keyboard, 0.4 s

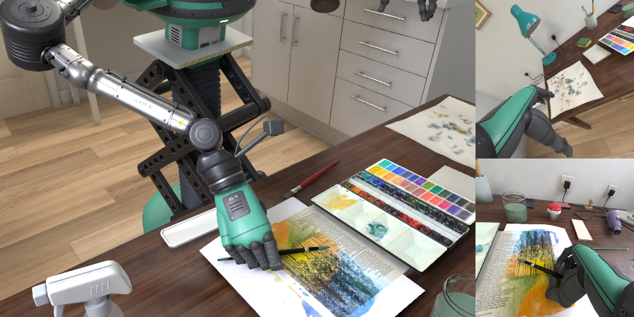R 61 500 479, 41 91 7, 15 1 -99, 8, tips 18 30 107, 18 63 108, 7 43 74, -10 40 66, -21 39 60. L 420 271 1098, 0 100 0, -72 0 69, 96, tips 15 12 123, 21 -106 124, 4 -106 125, -13 -107 122, -28 -104 102. Base. Camera 1270, 0 55 84, 100 0 0

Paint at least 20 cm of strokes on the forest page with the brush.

R> x7 thumb 0 2 0 index 1 -6 0
